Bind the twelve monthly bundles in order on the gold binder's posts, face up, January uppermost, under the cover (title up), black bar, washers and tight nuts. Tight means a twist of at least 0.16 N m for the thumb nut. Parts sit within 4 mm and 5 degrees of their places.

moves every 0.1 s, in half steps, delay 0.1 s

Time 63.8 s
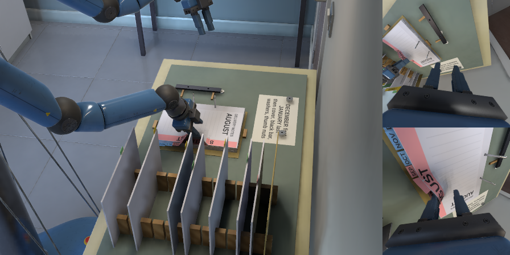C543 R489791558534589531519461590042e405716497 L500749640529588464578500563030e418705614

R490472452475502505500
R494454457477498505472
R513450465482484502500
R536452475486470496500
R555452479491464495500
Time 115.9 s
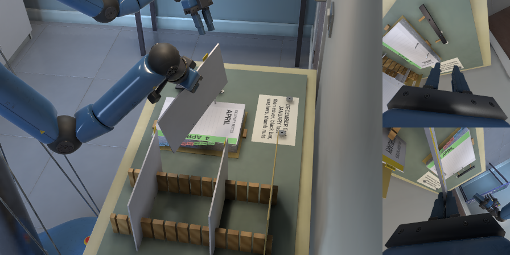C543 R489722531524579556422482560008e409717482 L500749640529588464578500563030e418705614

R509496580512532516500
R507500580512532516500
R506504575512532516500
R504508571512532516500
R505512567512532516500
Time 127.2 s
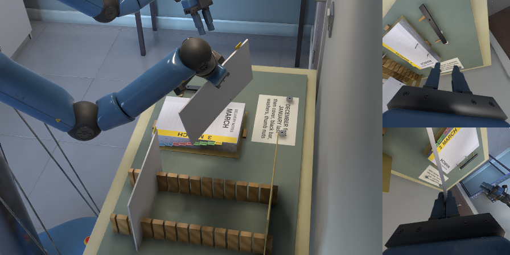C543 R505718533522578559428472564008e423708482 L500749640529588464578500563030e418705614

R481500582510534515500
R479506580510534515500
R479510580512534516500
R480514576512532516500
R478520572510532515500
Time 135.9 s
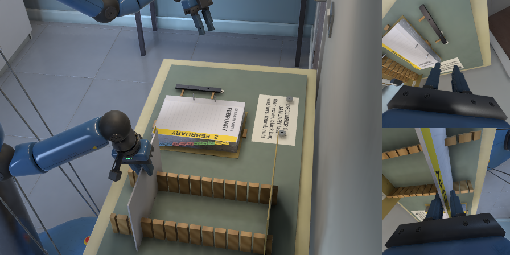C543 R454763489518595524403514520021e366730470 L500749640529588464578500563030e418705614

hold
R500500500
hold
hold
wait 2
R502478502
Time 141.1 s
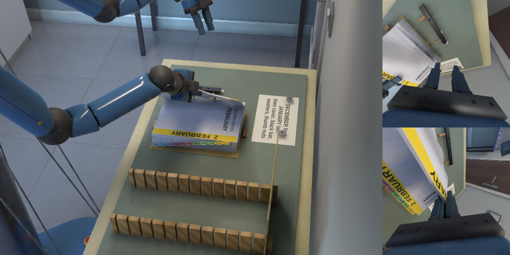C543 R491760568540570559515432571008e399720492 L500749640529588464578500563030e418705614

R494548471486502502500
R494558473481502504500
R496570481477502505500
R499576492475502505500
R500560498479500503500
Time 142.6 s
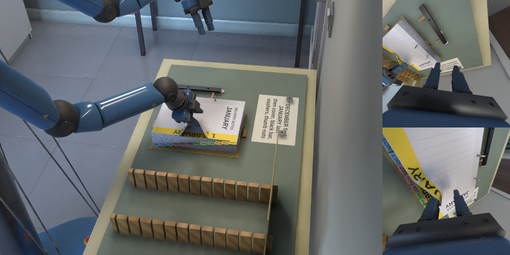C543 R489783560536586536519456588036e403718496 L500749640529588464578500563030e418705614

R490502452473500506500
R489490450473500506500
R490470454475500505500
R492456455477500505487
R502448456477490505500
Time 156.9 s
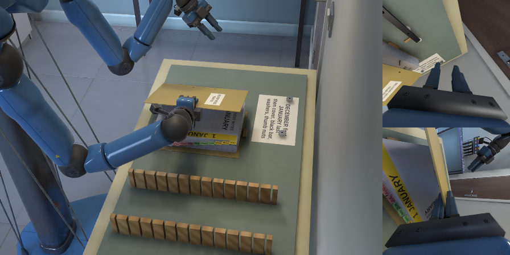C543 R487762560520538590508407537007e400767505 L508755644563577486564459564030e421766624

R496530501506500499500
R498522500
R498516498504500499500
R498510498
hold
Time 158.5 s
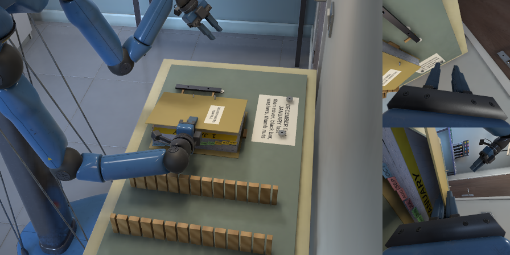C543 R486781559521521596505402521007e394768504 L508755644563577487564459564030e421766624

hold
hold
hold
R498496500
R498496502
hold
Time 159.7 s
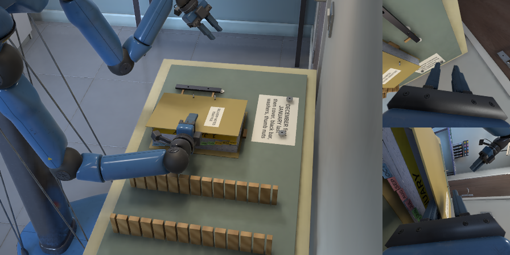C543 R486780559521521595505402521038e394768504 L508755644563577486564459564030e421766624

hold
hold
hold
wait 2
R494498481 L493512495495492505508
R491498460 L484528488492482511500
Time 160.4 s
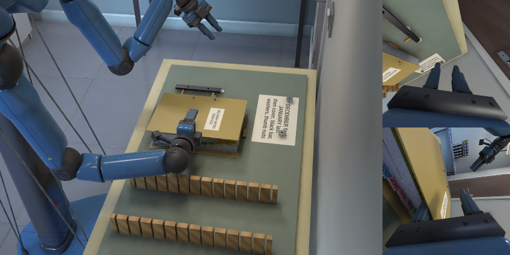C543 R486780558520522595505402521062e394769504 L508756644562578487563461567030e421766624

R488496442498500500500 L479540479490476517500
R485490433494500499500 L474546472487472518500
R487476436486500502500 L470554468485470518500
R489464446477500505474 L468560465485470518500
R493468459469498502500 L468562465487472520500
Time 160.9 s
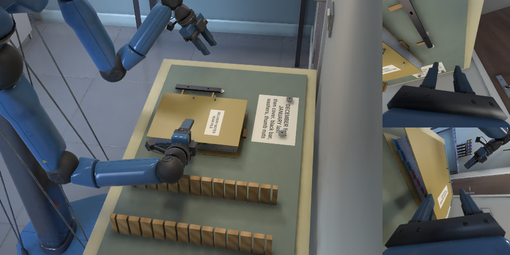C543 R483777543521529593506404528062e392769501 L501768637552585492550477583038e415768618

R496476469464496495500 L468564467487472520500
R499484478463496491500 L468564469487470520500
R502490484463496491500 L470562472487470520500
R503494490465496489500 L473556474490474517500
R503498494465496487500 L480548481492480513500
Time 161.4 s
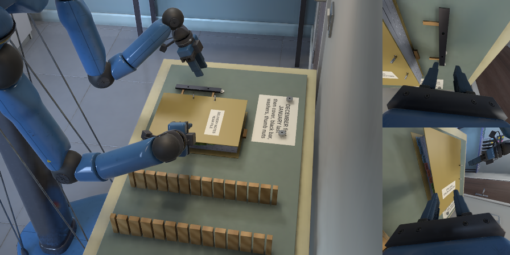C543 R482772535521559578498421561036e397768501 L492787628536593494526497597038e404771612

R502502498463494487500 L487538490495490507500
R504502501463494487500 L496528497
R503502505465494487500 L500518500
R503502506465494487500 L500510500500500500500
R501500506465494487500
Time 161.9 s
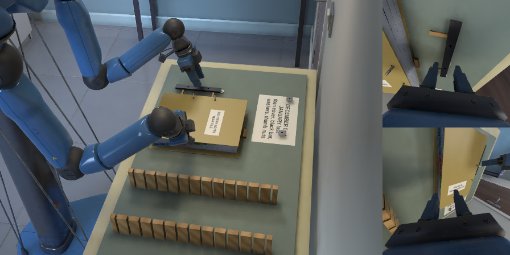C543 R483772536526578557487444582036e399767503 L491794627534594493521500598038e401771611

R499498506465494487500
R499498508466494485500
R497496506466494485500
R495494503465494487500
R497494504465494487500
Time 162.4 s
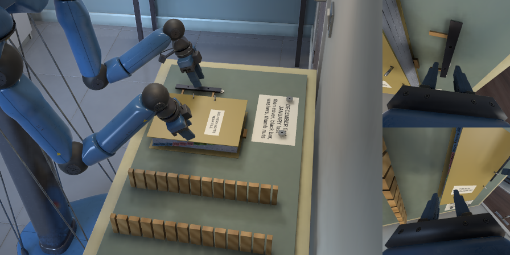C543 R483772537534589531476476594036e399767508 L491794627533594493521500598038e400771611

R498494502467494489500
R498494498473496490500
R498494498485498494500
hold
R500500500
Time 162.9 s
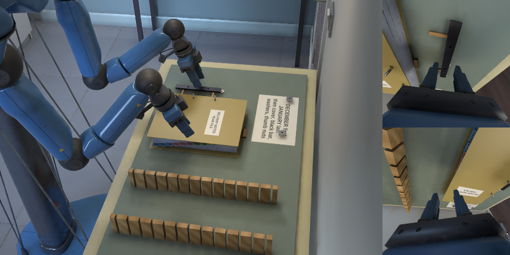C543 R482770537541591512472500596036e399767512 L491794627533594493521500598038e400771611

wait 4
R500502500
hold
hold
hold
L502510500
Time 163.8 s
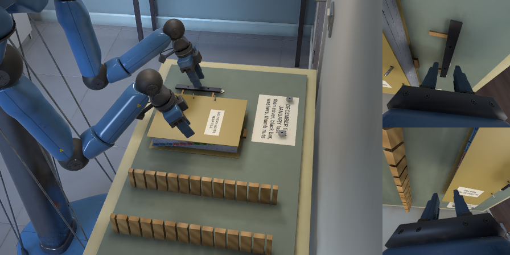C543 R483771537541591512472500596036e399767512 L491794627533594493521500598038e400771611

L502520498
L502526498
L500528500
L500522500
L500512500
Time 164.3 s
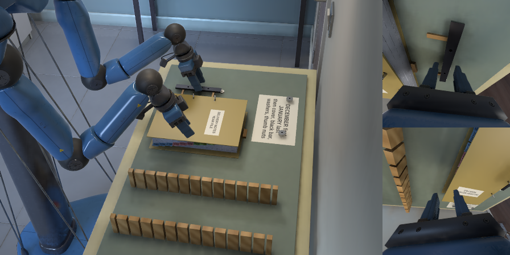C543 R483771537541591512472500596036e399767512 L491800627533594493521500598038e399771611

hold
hold
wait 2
L498500500498500500462
hold
hold
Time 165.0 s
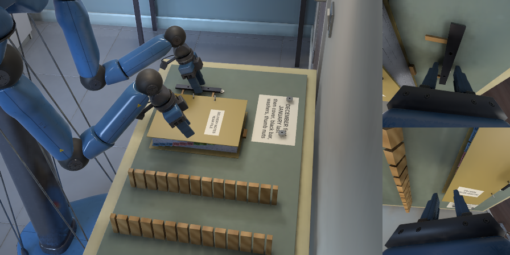C543 R483771537541591512472500596036e399767512 L491802627534594492521500598038e398771611

hold
hold
hold
hold
hold
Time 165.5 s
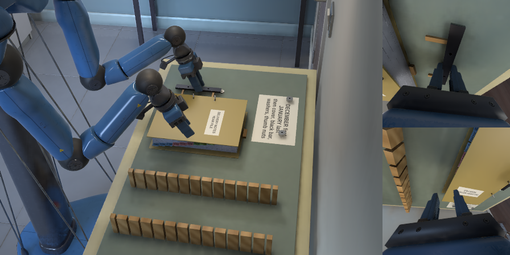C543 R483771537541591512472500596036e399767512 L491802627534594492521500598020e398771611

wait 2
L500482500
L503464496
L510446469
L517434438502500500500
L519432418
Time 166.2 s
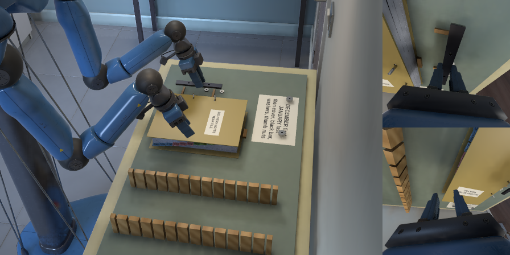C543 R483771537541591512472500596036e399767512 L493791620534594493521500598020e403771611

L519440408
L515452401
L511466405498500500500
L506490440
L500510482
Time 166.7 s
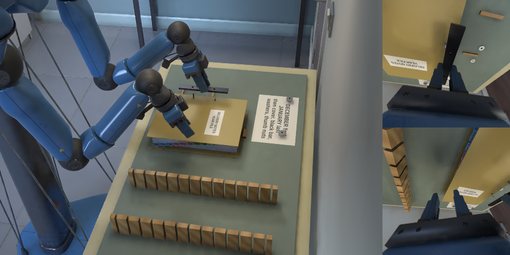C543 R483771537541591512472500596036e399767512 L497780597534594493521499598020e411770608

L500514500
L500508502
L500504502
hold
hold
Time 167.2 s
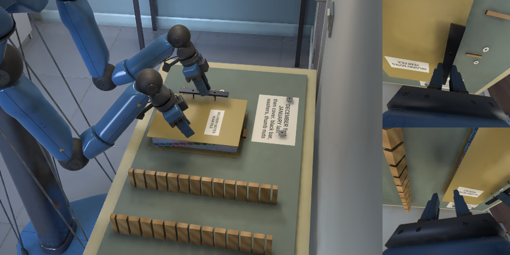C543 R483771537541591512472500596036e399767512 L497782597534594493521500598020e410770608

hold
hold
L498500500
L498502498
L500506498
L500510500
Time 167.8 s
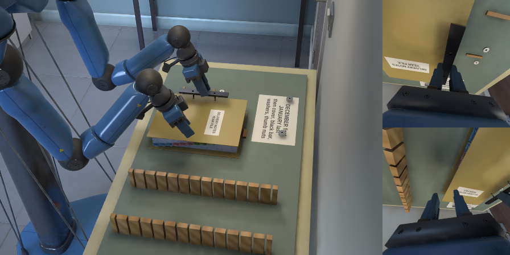C543 R483771537541591512472500596036e399767512 L497783596534594493521500598020e409770608

L500510500
L500508500
L500510500
L500510500
L498510500
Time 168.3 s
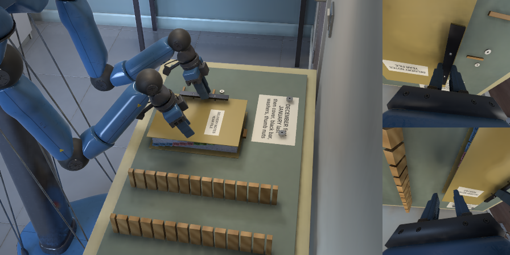C543 R483771537541591512472500596036e399767512 L497786596534594493521500598020e408770608

L498510500
L500510500
L500508500
L500504500
hold
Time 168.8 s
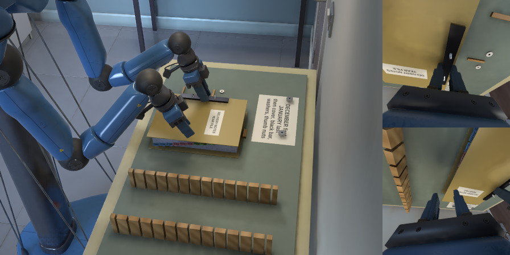C543 R483771537541591512472500596036e399767512 L497789596533594493521500598020e407770608

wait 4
L500498502
hold
hold
hold
L500500500500500500510
hold
hold
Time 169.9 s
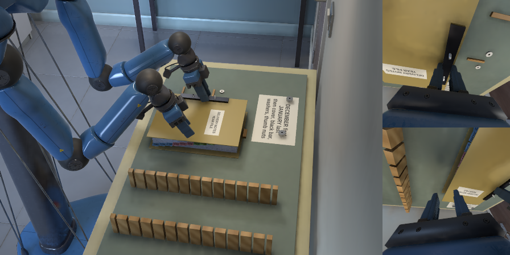C543 R483771537541591512472500596036e399767512 L497789597534594493521500598025e406770608

hold
hold
hold
L498478500
L503462506500498500500
L523472541500488500503
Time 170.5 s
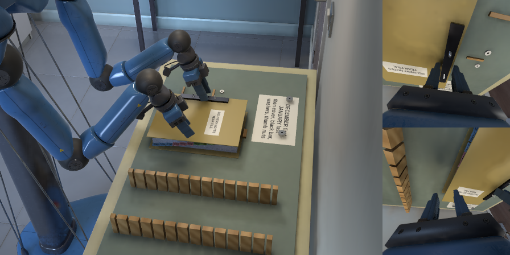C543 R483771537541591512472500596036e399767512 L497786597534594493521500598030e407770608

L542494578500476500500
L552514594500470500500
L556528590500468500500
L552538580500470500500
L540540564502476500500
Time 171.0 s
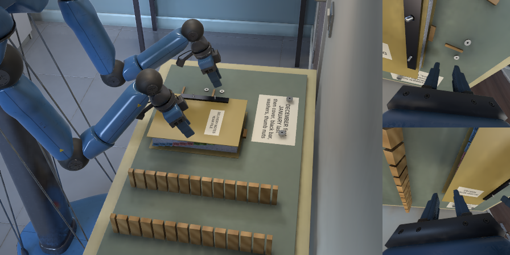C543 R483771537541591512472500596036e399767512 L509788618534594500497501600033e417768611

L521536535502484500500
L507528511
L500518500
L500510498
hold
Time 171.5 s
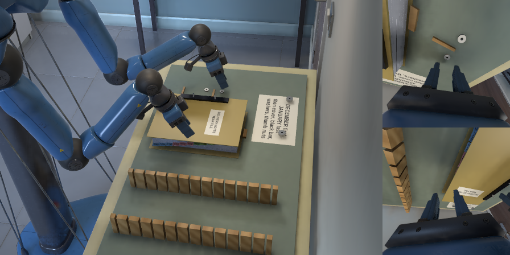C543 R483771537541591512472500596036e399767512 L513796624533594504487500599033e419768613

hold
hold
L496510497500502498500
L494522497
L494530497
L498528498
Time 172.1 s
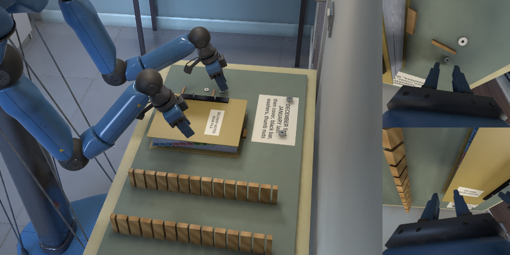C543 R483771537541591512472500596036e399767512 L513798624534594504488500599033e417768612

L500522500
L500512500
L500504500
hold
hold
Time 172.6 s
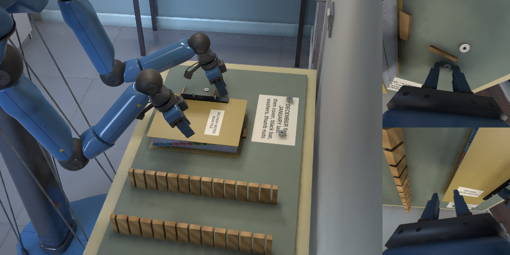C543 R483771537541591512472500596036e399767512 L513803624534594504488500599033e416769612

L500500500500500500467
hold
hold
hold
hold
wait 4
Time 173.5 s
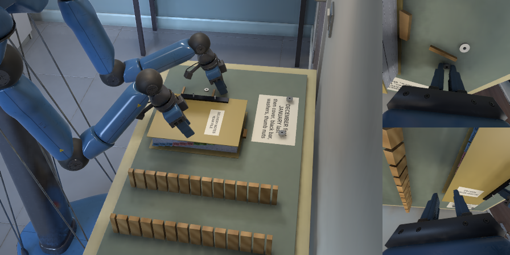C543 R483771537541591512472500596036e399767512 L513803624534594504488500599016e416769612

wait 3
L498484500
L496464497500502500500
L482448481500506500500
L463438463500510500500
L449436447500514500500
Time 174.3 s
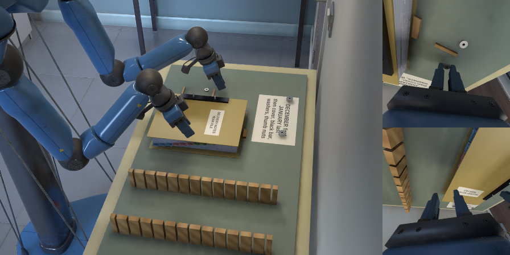C543 R483771537541591512472500596036e399767512 L509793619535594503493500600016e415769611

L440436439500516500500
L432442434500518502500
L431452432500518502500
L438472439498518502500
L448492451498514502500
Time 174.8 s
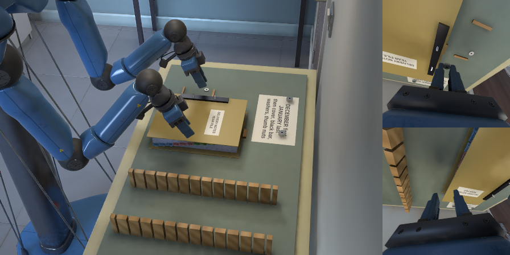C543 R483771537541591512472500596036e399767512 L493780604535594498507499600016e408770609

L470508472500508502500
L489518490
L500516500
L502510500
hold
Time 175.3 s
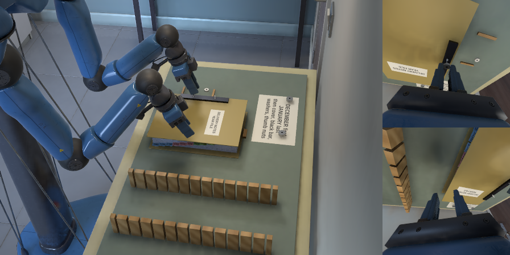C543 R483771537541591512472500596036e399767512 L487782599534594496512500599016e401771609

hold
hold
L498500500500500498500
L496500501
L496502501
L498506500
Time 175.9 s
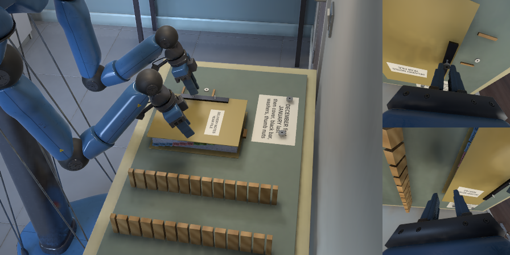C543 R483771537541591512472500596036e399767512 L487783599534594496512500599016e400771609

L500510500
L500510500
L500508500
L500508500
L498510500
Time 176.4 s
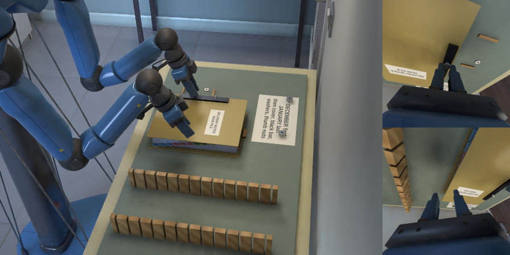C543 R483771537541591512472500596036e399767512 L487785599535594496512500599016e398771609

L498510500
L500506500
L500502500
L500500500
hold
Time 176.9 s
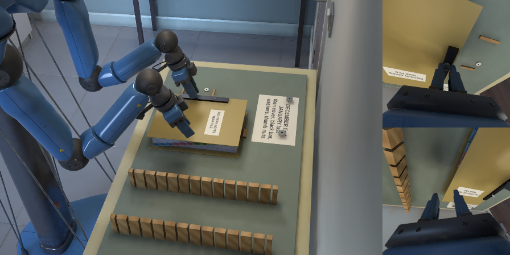C543 R483771537541591512472500596036e399767512 L487787599534594496512500599016e398771609

hold
L500500500500500500510
hold
hold
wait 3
L500478500
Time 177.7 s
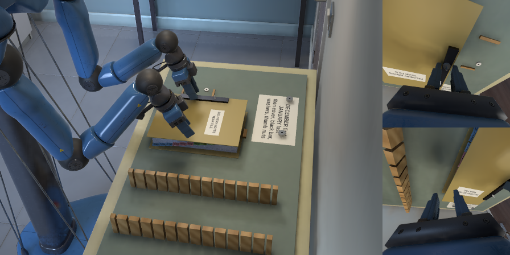C543 R483771537541591512472500596036e399767512 L487787599534594496512500599026e398771609

L501460506500500500506
L517470541500502500500
L532492579500504502500
L540516594501506504500
L540536592501508504500
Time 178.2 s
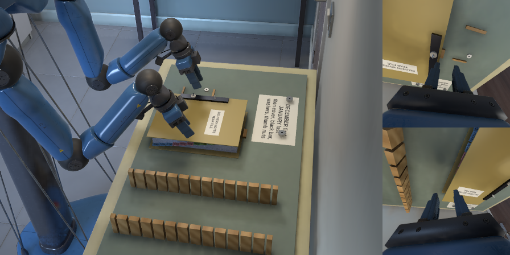C543 R483771537541591512472500596036e399767512 L492782610534594495514500599032e404771610

L535548581500508502500
L527552566500508502500
L515544536
L505532511
L500520500
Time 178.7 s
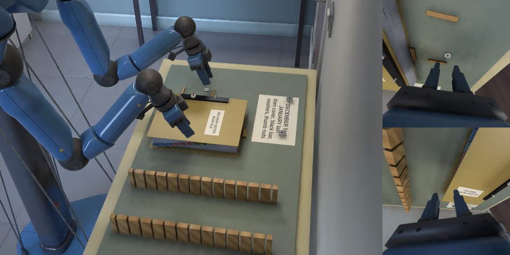C543 R483771537541591512472500596036e399767512 L499794627531595493520501598032e410770613

L498510498
hold
L500500500
hold
hold
L500510500
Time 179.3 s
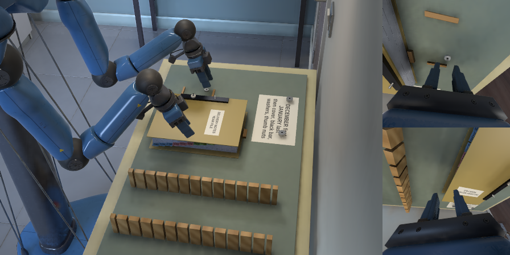C543 R483771537541591512472500596036e399767512 L499796627531595493520500598032e409770613

L500522500502500502500
L500530500
L500528500
L500522500
L500512500
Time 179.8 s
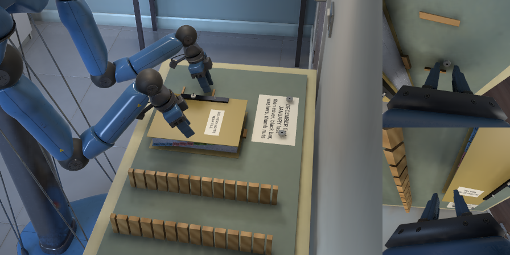C543 R483771537541591512472500596036e399767512 L499803627530595494520500598032e407770613

hold
hold
hold
L500500500500500500468
hold
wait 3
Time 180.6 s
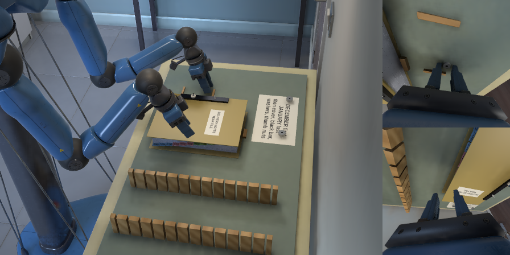C543 R483771537541591512472500596036e399767512 L499804627530595494520500598016e407770613

hold
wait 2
L498484500
L501466496
L507448477
L514440454500498500500
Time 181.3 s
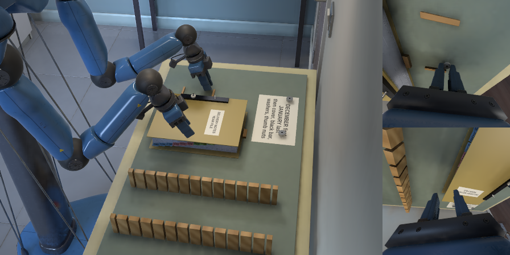C543 R483771537541591512472500596036e399767512 L499800627530595494520500598015e408770613

L519434434500496500500
L521434420500496500500
L522442414498496500500
L520452414498494500500
L514472423500494500500
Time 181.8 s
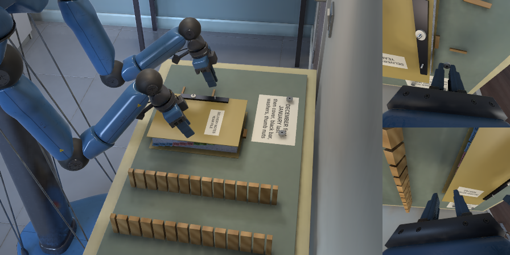C543 R483771537541591512472500596036e399767512 L504783608531595495517500599015e417768610

L509492437500496500500
L505508464
L502516488
L500514500
L500508502
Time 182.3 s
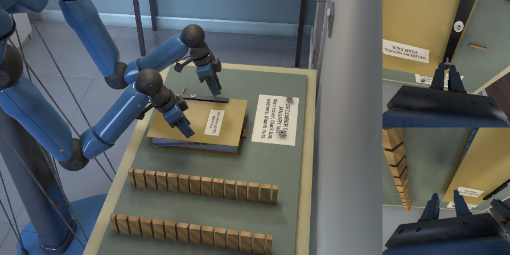C543 R483771537541591512472500596036e399767512 L507781594531595496514500599015e421767606

L500504500
hold
hold
hold
hold
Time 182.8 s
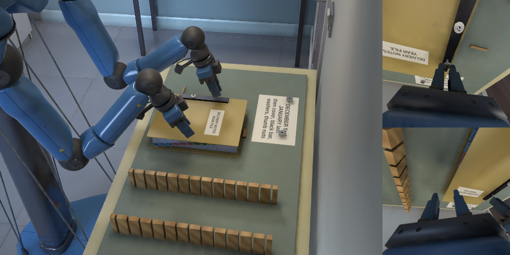C543 R483771537541591512472500596036e399767512 L507783595531595496514500599015e420767606

L500500502
L500504502
L498506500
L498508500
L500508500
L500508500
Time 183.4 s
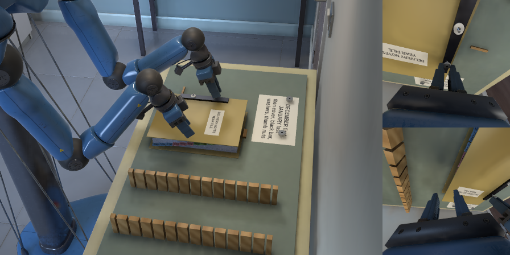C543 R483771537541591512472500596036e399767512 L506784595531595496514500599015e419768606

L500508500
L500508500
L500508500
L500508500
hold
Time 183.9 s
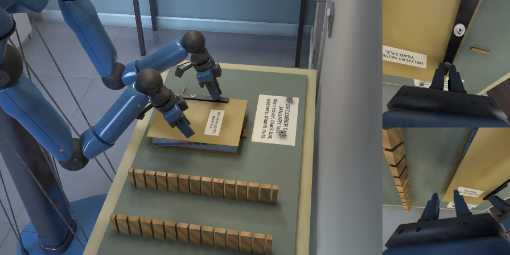C543 R483771537541591512472500596036e399767512 L507787595531595496514500599015e419768607

L498502500
hold
hold
L500500500500498502510
hold
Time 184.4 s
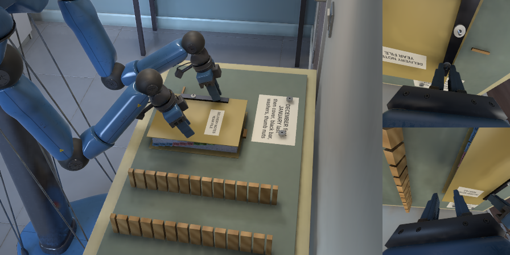C543 R483771537541591512472500596036e399767512 L506787595530595496513500599015e418768607

L500498500500500500500
hold
hold
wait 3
L500480500
L506462501500500500513
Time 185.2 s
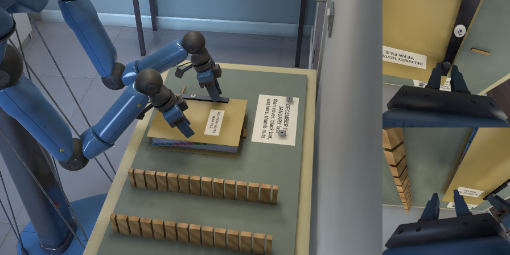C543 R483771537541591512472500596036e399767512 L506787595530595496513500599025e419768606

L542468506500498500500
L581484513
L601500516500496500500
L607510517500494500500
L609514517500494498500
